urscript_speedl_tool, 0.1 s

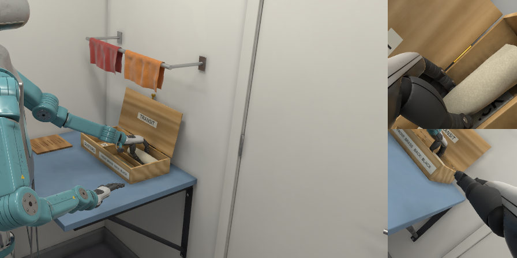R -243 826 1274, 19 91 37, 39 -41 82, 30, tips 56 104 74, 27 144 97, 5 154 102. L -170 831 1766, 33 91 26, -71 42 -57, 32, tips 16 -21 125, 21 -68 126, 4 -67 126. Base. Camera 1675, 3 36 93, 100 -9 0

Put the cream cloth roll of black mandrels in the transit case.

speedl(in_tool([0.000, 0.000, 0.000, 0.00, 0.00, 0.00]), a=5) # right
rq_move(176) # right
set_thumb([0.000, 0.000, 0.000]) # right
set_index([0.000, 0.000, 0.000]) # right
set_middle([0.000, 0.000, 0.000]) # right
speedl(in_tool([0.000, 0.000, 0.000, 0.00, 0.00, 0.00]), a=5) # left
rq_move(208) # left
set_thumb([-0.020, 0.150, 0.050]) # left
set_index([0.000, -0.110, 0.030]) # left
set_middle([0.000, -0.080, 0.020]) # left
set_base([0.000, 0.000, 0.00])
